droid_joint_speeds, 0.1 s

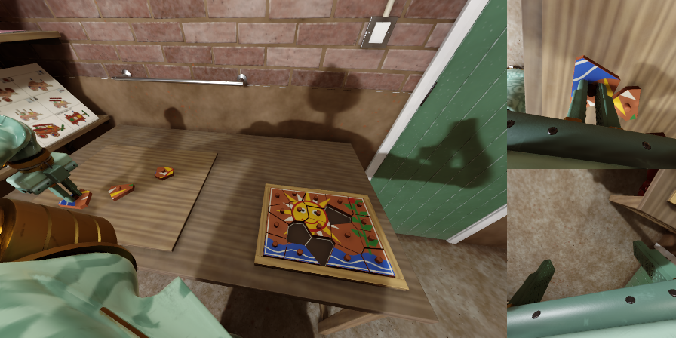R joints 100 78 -70 122 -129 132 -159, 402 -364 1000, 1 1 -100, 42 91 1, 110. L joints 127 137 -95 98 122 -131 -54, 107 678 886, 1 0 -100, 88 48 0, 13. Torso joints 242. Base. Head 37 42. Camera 174 51 1283, 60 45 -67, 60 -80 0

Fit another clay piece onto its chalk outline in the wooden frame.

[-0.07, 0.00, -0.01, 0.01, 0.01, -0.09, 0.06, 0.00, -0.16, -0.10, -0.26, 0.70, 0.00, 0.27, 1.00, 1.00, 0.022, 0.000, 0.000, 0.00, 0.00, 0.00]
